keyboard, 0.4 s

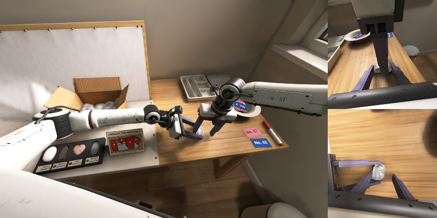R 186 499 303, -11 99 1, 99 11 -7, 73. L 164 508 314, 82 57 6, 8 0 -100, 61. Base. Head 15 48. Camera 529, 0 74 67, 100 0 0

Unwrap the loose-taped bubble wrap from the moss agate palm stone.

R> d6 r4 x1 L> x10
